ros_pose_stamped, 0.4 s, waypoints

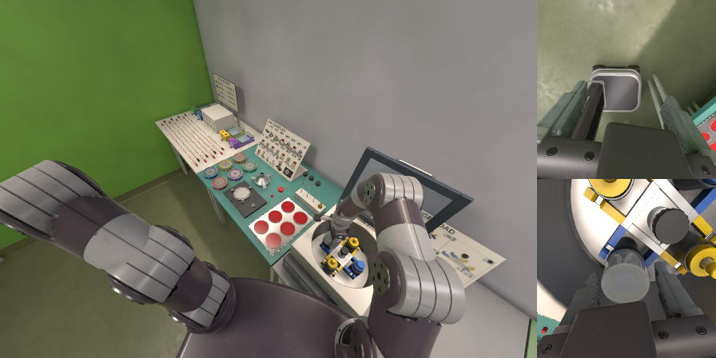R 437 -156 965, 0 0 -100, -98 -21 0, 68. L 102 485 1067, 0 1 -100, 98 -18 0, 94. Base. Camera 19 23 1732, 66 18 -73, 26 -97 0
right_pose: {position: {x: 0.4375, y: -0.1559, z: 0.9652}, orientation: {x: -0.776, y: 0.630, z: 0.000, w: 0.001}}
right_gripper: {position: 0.0681}
left_pose: {position: {x: 0.1021, y: 0.4850, z: 1.0666}, orientation: {x: -0.767, y: -0.641, z: -0.003, w: 0.004}}
left_gripper: {position: 0.0940}
base: {forward: 0.0000, left: 0.0000, turn_left: 0.000}

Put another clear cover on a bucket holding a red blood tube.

right_pose: {position: {x: 0.4379, y: -0.1551, z: 0.9767}, orientation: {x: -0.777, y: 0.630, z: 0.001, w: -0.001}}
left_pose: {position: {x: 0.1015, y: 0.4846, z: 1.0669}, orientation: {x: -0.767, y: -0.641, z: -0.004, w: 0.004}}
base: {forward: -0.0002, left: 0.0006, turn_left: 0.000}
